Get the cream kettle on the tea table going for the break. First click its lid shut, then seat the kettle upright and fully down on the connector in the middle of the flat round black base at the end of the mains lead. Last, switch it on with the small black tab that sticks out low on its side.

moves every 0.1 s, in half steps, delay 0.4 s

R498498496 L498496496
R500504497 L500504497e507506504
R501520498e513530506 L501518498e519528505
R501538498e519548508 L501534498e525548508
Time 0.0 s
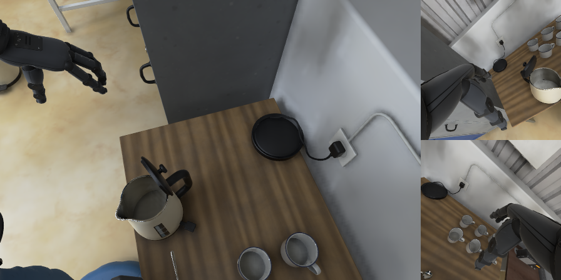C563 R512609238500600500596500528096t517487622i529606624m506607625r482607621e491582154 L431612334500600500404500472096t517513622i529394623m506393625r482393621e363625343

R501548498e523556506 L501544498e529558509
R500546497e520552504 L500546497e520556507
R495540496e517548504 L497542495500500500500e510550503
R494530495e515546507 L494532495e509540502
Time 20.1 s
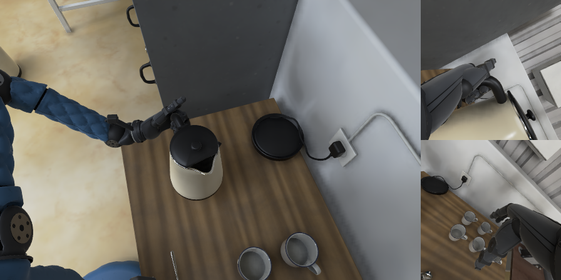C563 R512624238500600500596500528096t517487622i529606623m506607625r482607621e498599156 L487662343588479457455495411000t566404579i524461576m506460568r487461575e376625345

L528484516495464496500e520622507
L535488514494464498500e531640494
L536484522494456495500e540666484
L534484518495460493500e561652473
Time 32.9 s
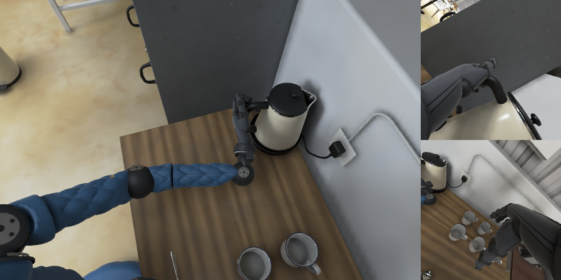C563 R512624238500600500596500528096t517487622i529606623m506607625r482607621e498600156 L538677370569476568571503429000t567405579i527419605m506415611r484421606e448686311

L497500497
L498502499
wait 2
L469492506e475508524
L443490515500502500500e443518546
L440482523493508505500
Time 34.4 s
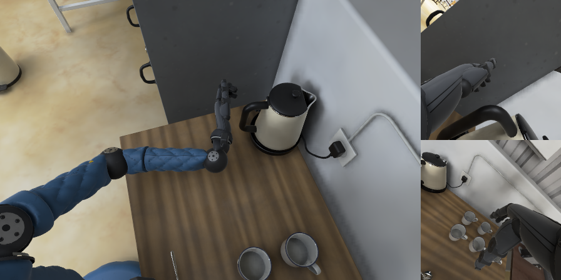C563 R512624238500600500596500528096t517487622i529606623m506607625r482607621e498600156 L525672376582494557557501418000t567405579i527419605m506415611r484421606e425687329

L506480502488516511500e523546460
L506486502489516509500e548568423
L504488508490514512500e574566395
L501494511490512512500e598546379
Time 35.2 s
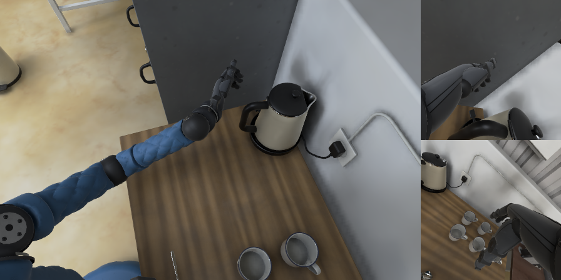C563 R512624238500600500596500528096t517487622i529606623m506607625r482607621e498600156 L528666379593524528531490406000t567405579i527419605m506415611r484421606e435697312

L533532501483524520500e553430492
L536536504482524519500e533438517
L537538502482522519500e519442534
L536540504482522519500e508442546
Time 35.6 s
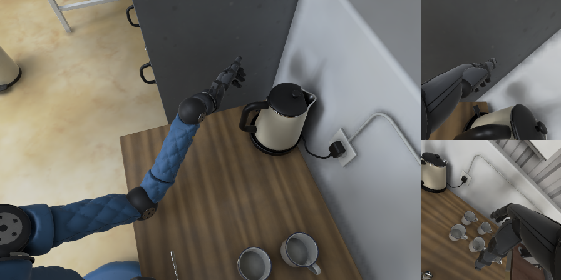C563 R512624238500600500596500528096t517487622i529606623m506607625r482607621e498600156 L531669381592536511519481404000t567405579i527419605m506415611r484421606e457687294

L533540507482522519500e504434555
L531542503483520517500e501432552
L528542497486516514500e495432550
L522540490492510509500e496454533
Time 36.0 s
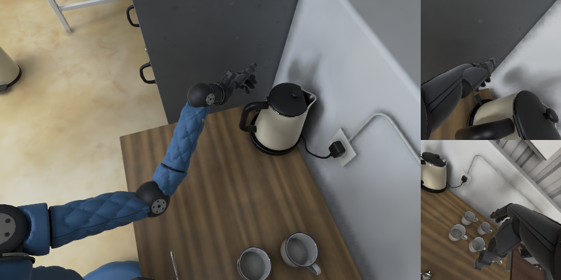C563 R512624238500600500596500528096t517487622i529606623m506607625r482607621e498600156 L540680381585550485503468405000t567405579i527419605m506415611r484421606e461674300

L513534485e501484508
L506522487e503498500
L501506493e500498503
L497496497500500500500e498496506
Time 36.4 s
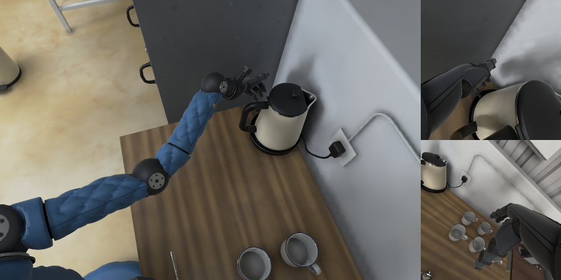C563 R512624238500600500596500528096t517487622i529606623m506607625r482607621e498600156 L546689381577556470495458410000t567405579i527419605m506415611r484421606e461662310

hold
hold
L496502499500502500500
L496514502500504500500
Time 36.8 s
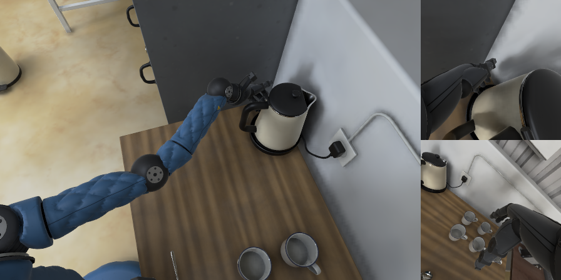C563 R512624238500600500596500528096t517487622i529606623m506607625r482607621e498600156 L548694379576556469495457410000t567405579i527419605m506415611r484421606e462662309

L497520503500504500500
L497520500
L496518499e491494514
L497520495e494494510
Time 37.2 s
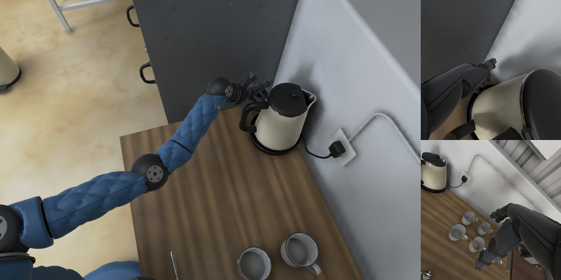C563 R512624238500600500596500528096t517487622i529606623m506607625r482607621e498600156 L548696380576557467493457410000t567405579i527419605m506415611r484421606e461662311

L497512495e495496509
hold
hold
L497496495500502500500
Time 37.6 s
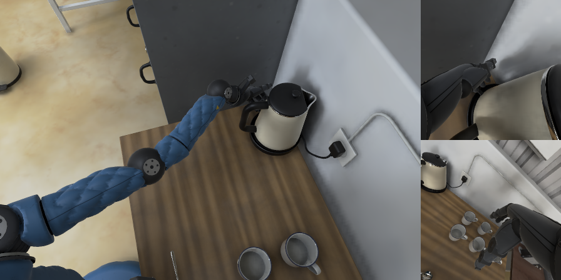C563 R512624238500600500596500528096t517487622i529606623m506607625r482607621e498600156 L548700381576556467492457410000t567405579i527419605m506415611r484421606e459661313

Lr500500499
hold
hold
hold
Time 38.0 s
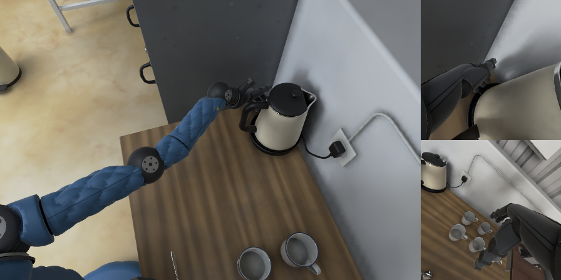C563 R512624238500600500596500528096t517487622i529606623m506607625r482607621e498600156 L548702381575557466492457410000t567405579i527419605m506415611r484421606e459661314

L495496493
Lr500499501
L495496493
L495496493
hold
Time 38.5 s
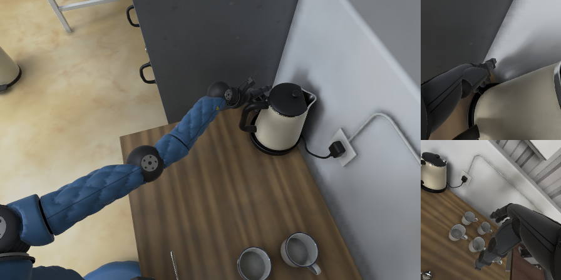C563 R512624238500600500596500528096t517487622i529606623m506607625r482607621e498600156 L548702380575557466492457410000t567405579i527419605m506415611r484421605e459661314

hold
L493468499
L488436505e507470495
L482416506e515464489
